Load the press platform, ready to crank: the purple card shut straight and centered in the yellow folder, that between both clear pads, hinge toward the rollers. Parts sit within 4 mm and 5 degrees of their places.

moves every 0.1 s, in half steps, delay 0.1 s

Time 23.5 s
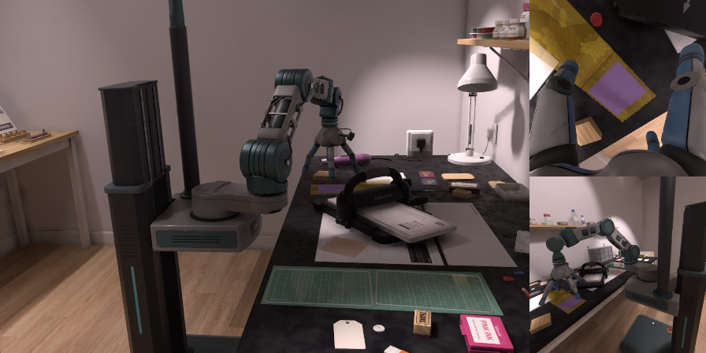C516 R551616671500600500400500509160t500407657i622500640m500594657r378500639e518534609

R489470468501526502500t500512500m500488500
R482446437501550502500t500512500m500488500
R501446419500564500500t500511500m500489500
R531464421498566501500t500504500m500497500
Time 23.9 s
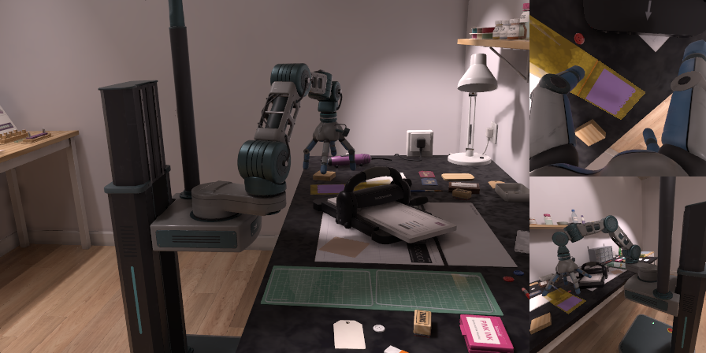C516 R549608662500600501406500533144t500419658i624500638m500582658r377500638e515529602

R569484451500564503500i499500501m500498500r500500501
R598498487500564503500t500504500i499500500m500497500r499500500
R609510514500564503500i500500499e569542539
R610514524500564500500i501500499m500496500e571552548
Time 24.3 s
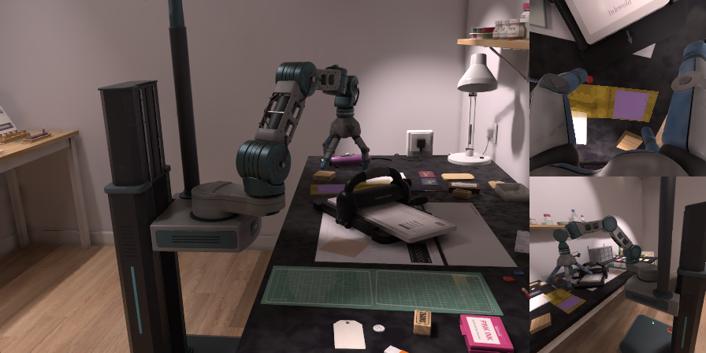C516 R568606655499600501436499577133t500425658i623500639m500577658r376500638e523531599

R608516528500564500500t500499500m500500499e570550554
R605522533500564500500t500501500i499500501m500498500r502500501e569550559
R600528537502562499500i500500501m500498500r501500500
R592530533502558499500i498500502r502500501
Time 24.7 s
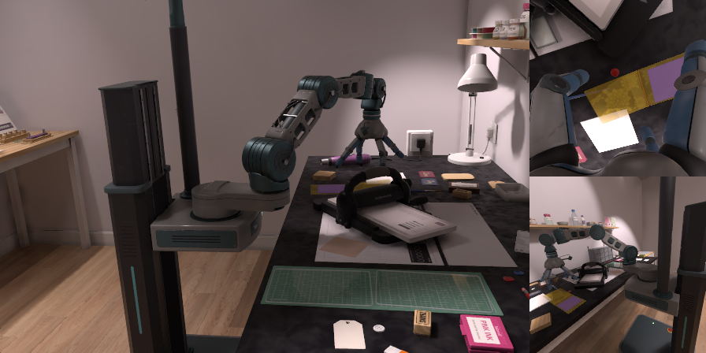C516 R590610662499600501478499598130t500426658i624500638m500575658r377500639e538542611

R574538527502552499500t500499500i501500500m500499500r499500499
R555544522502542499500t500501500i498500502m500498500r499500500
R531528513500524497500t500500499i501500499m500499500
Rt500501500i499500501m500498500r502500502
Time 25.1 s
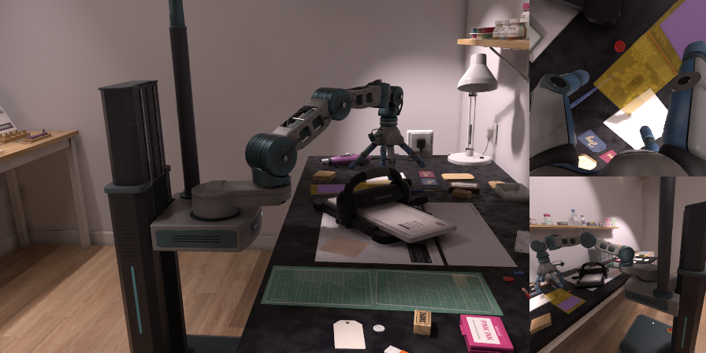C516 R602618666499600502509499600128t500427658i623500639m500574658r376500638e546551620

R503502503i501500499m500500499r500500499
Rm500501500r499500499
Rm500501500
Rt500499500
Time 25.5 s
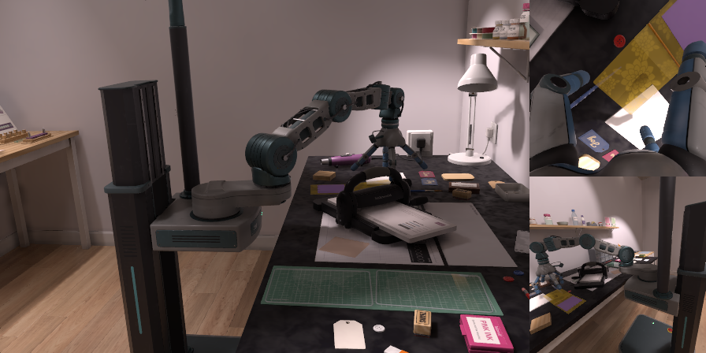C516 R603618666500600502509498600128t500427658i624500638m500574657r376500638e546551620

hold
hold
R497524500
R497548500
R497552500
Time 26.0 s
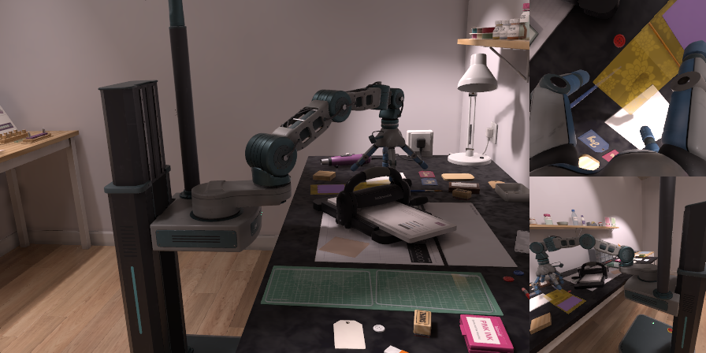C516 R602621666500600502508498600129t500426658i624500638m500574657r375500637e546552620

R498540501
R500522500499502498500
hold
R500500500500500500500
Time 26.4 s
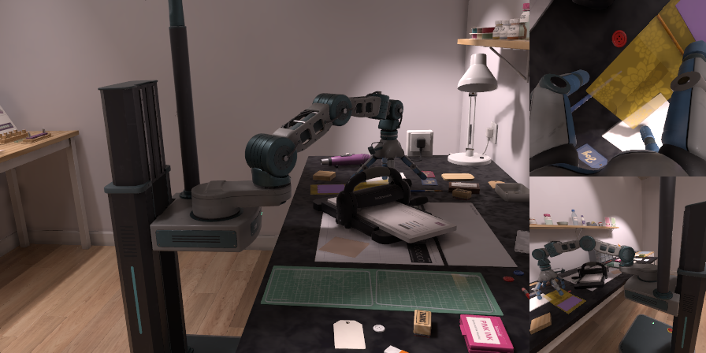C516 R602629666500600501509499600129t500426658i624500638m500574657r375500637e546554621

hold
hold
hold
Rt500511500m500489500
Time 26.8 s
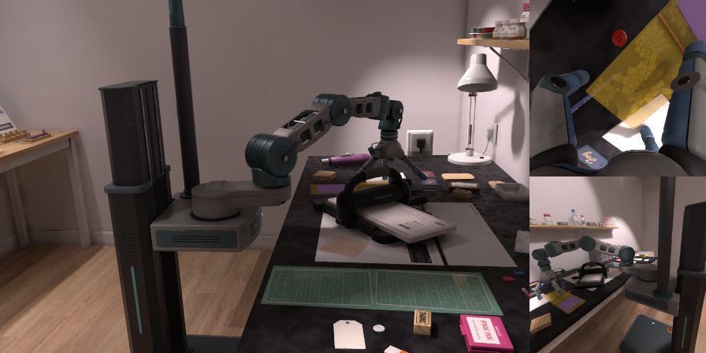C516 R602629666500600501509499600129t500426658i624500638m500574657r375500637e546554620

Rt500502500i499500500m500495501r502500502
Rt500502500i500500499m500496500r501500500
Rt500504500m500495500
Rt500504500i501500499m500496500
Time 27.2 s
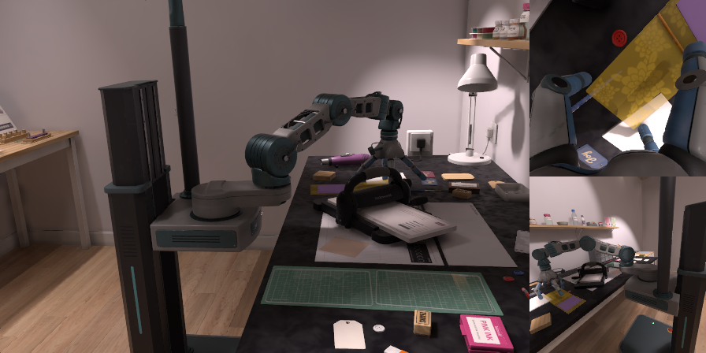C516 R602628666500600501509499600117t500432658i623500638m500568658r377500638e546554620

Rt500504500m500495500
Rt500501500m500497500r499500500
Rt500502500i498500502m500495500r501500501
R497490500i497500503r503500503
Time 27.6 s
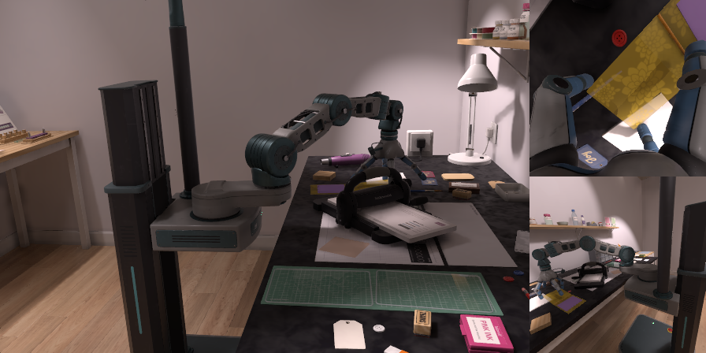C516 R602628666500600501509499600112t500435658i624500638m500566657r376500638e546554620

R494470499t500503500i496500503m500495500r506500505
R490454500i495500504m500495500
R486452501t500504500i495500504r505500504
R487464503i497500503r505500504
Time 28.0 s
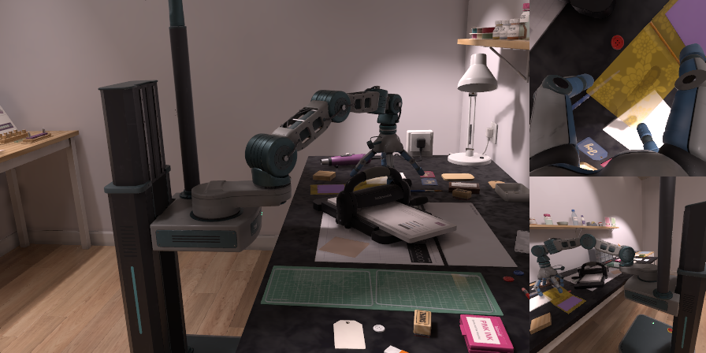C516 R600621666500600501509499600111t500435658i619500642m500565657r382500643e545550620

R493480501i497500502
Ri496500503r504500503
Ri496500503r504500503
hold
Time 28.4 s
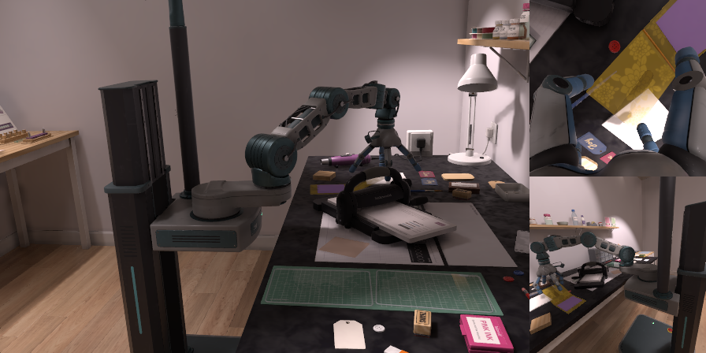C516 R599618666500600501509499600111t500435658i614500646m500565657r387500646e544549619

Ri498500502
hold
hold
R488476502
R476454502e485480491
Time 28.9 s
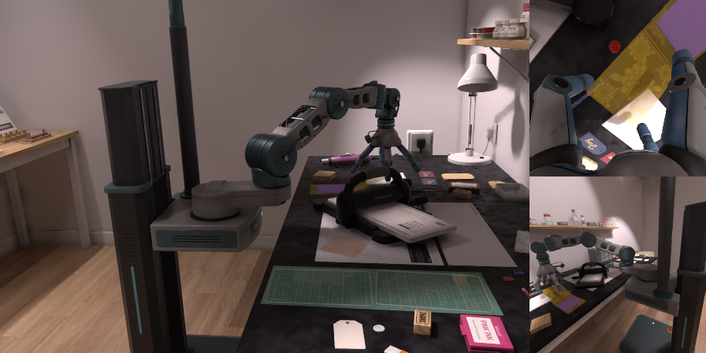C516 R599617667500600501509499600110t500435658i612500647m500565657r389500648e543548619

R463442502
R456444503
R447450505
R441456504
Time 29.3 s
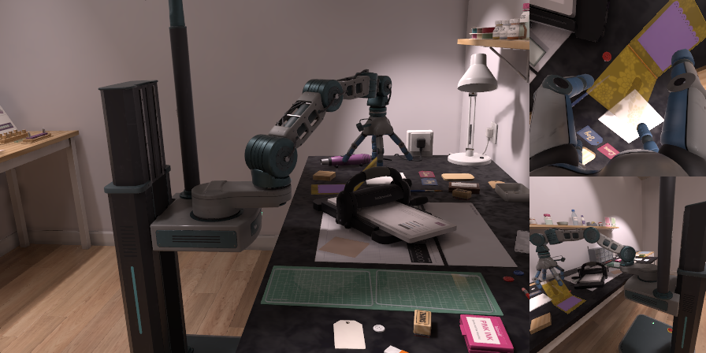C516 R589605667501600501509499600110t500435658i612500647m500565657r389500648e537540616

R439464504
R437470505
R433478506
R430486506
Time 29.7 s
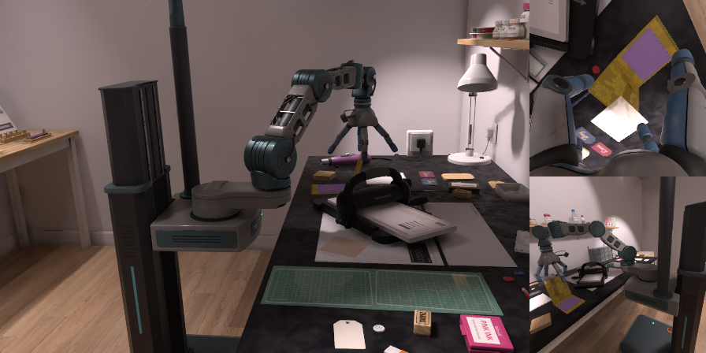C516 R578599668501600501509499600110t500435658i612500647m500565657r389500648e531535614

R427496506
R427504506
R430512506
R433518506
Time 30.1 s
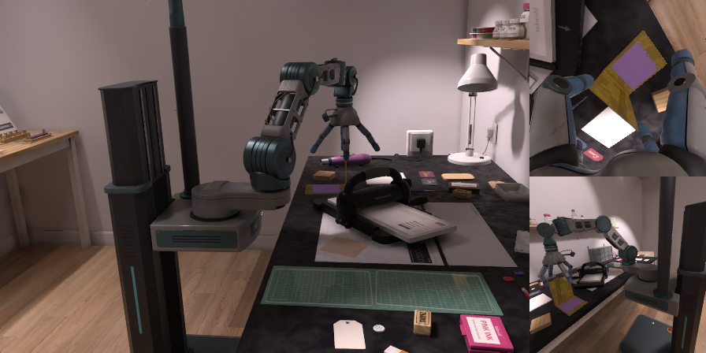C516 R561599670501600501509499600110t500436658i612500647m500565657r389500648e521528609

R434528505
R434536505t500499500i512500491m500501500r488500491e475500492
R437540505t500499500
R446538503r490500491
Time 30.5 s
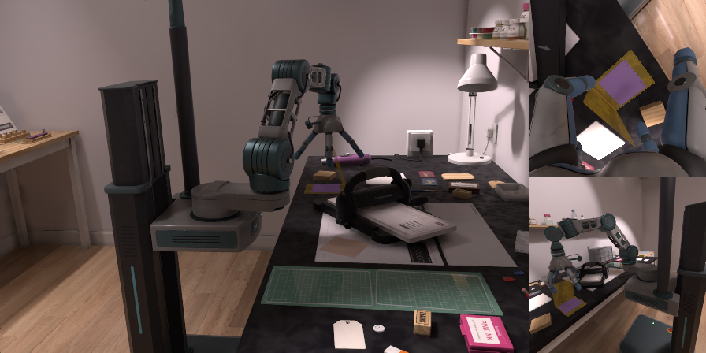C516 R547606671501600501509499600106t500437658i620500642m500562657r380500642e515527607

R470522501
hold
hold
R484518503500500500500
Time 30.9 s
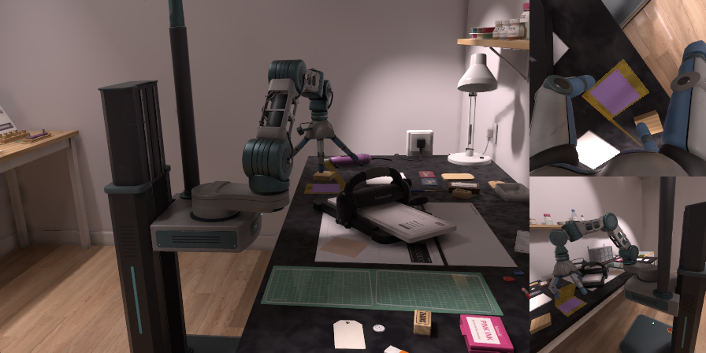C516 R543609671500600501509499600107t500437658i624500638m500563657r376500638e513527607

R468536505
R465546505
R473546504
R480544504
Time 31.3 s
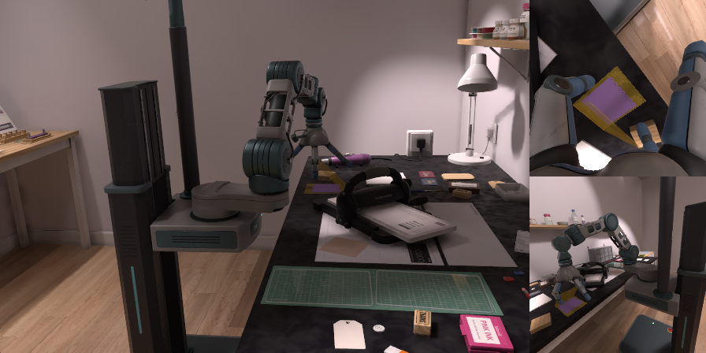C516 R536618672501600501509499600107t500437658i624500638m500563657r376500638e511528609

R484540503
R487536500
R490534500
R496520501
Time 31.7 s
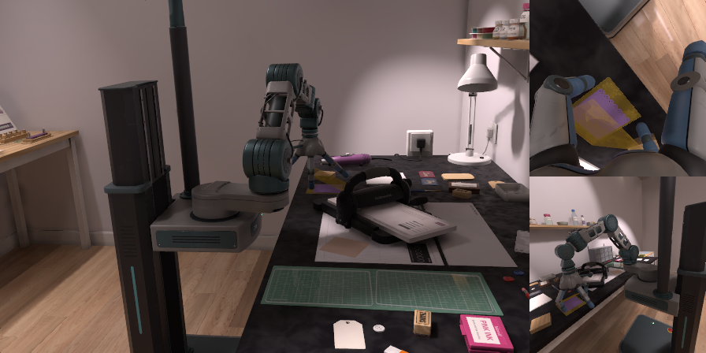C516 R534626673500600501509499600107t500437658i624500638m500563657r376500638e511530611

R498508501
hold
R500500500
hold
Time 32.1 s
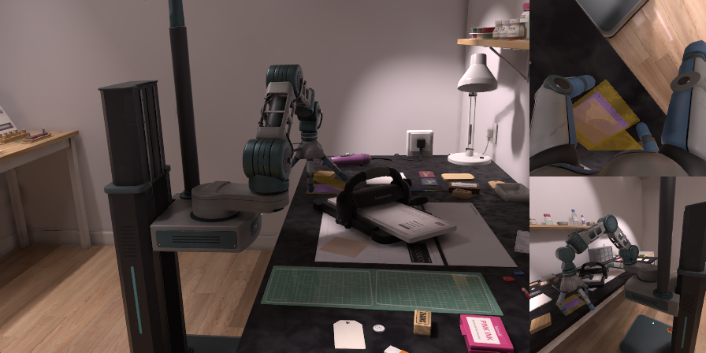C516 R533627673500600501509499600107t500437658i624500638m500563657r376500638e511530611

hold
Rt500488500m500512500
R501500502t500476500m500524500
R500500503t500472500m500528500
R500500503t500481499
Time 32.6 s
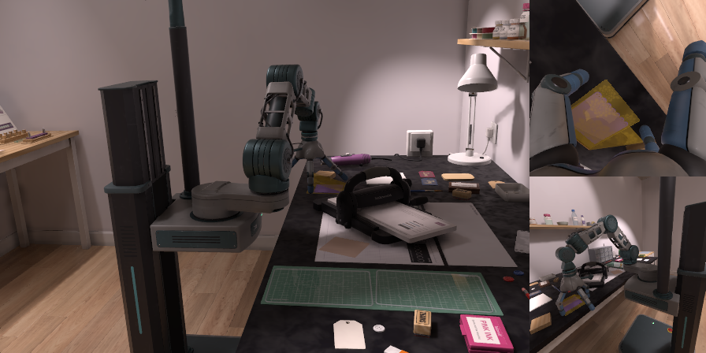C516 R533627673500600501509499600150t500414658i624500638m500583658r376500638e511530612

R500498503m500510499
hold
R503500503
hold
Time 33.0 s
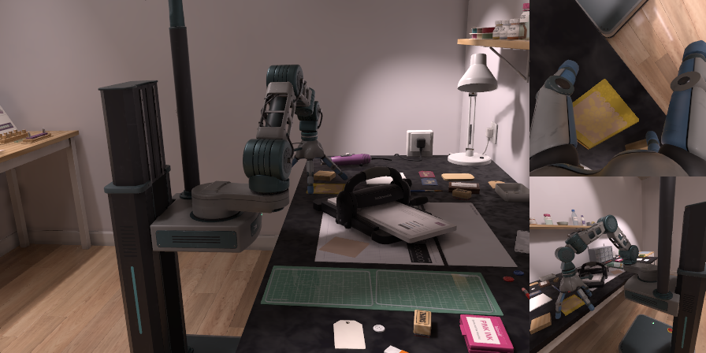C516 R534627674500600501509499600160t500406657i624500638m500593657r376500638e511531612

R500500503
R500496503
R500476503
R500454500
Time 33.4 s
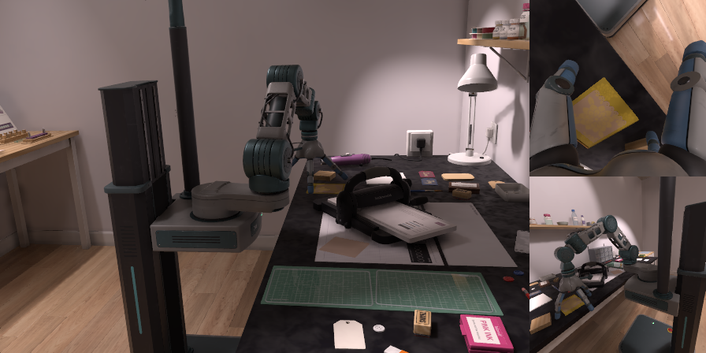C516 R534625674500600501509499600160t500406657i624500638m500593657r376500638e511530612

R499434498
R500428500
R500450500
R500480500
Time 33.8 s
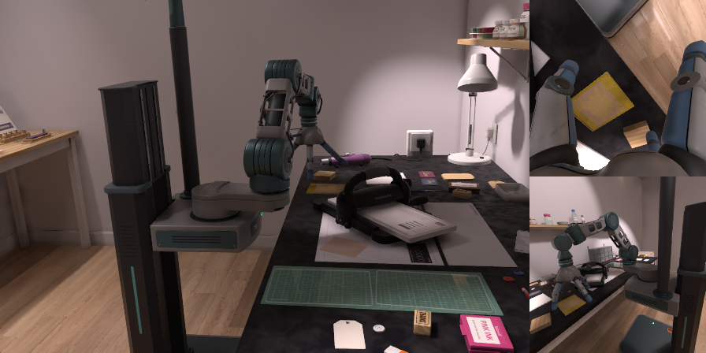C516 R534612674501600502509498600160t500406657i624500638m500593657r376500638e510526608

hold
hold
hold
R505460493508508491500
R509420485517518483500
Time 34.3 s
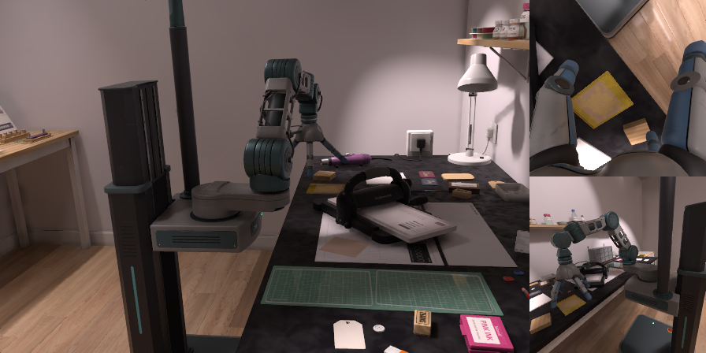C516 R534612674501600501510499600160t500406657i624500638m500593657r376500638e509525607

R514402470525528480500
R522414461529532476500
R530424452531534475500
R536428442531534475500
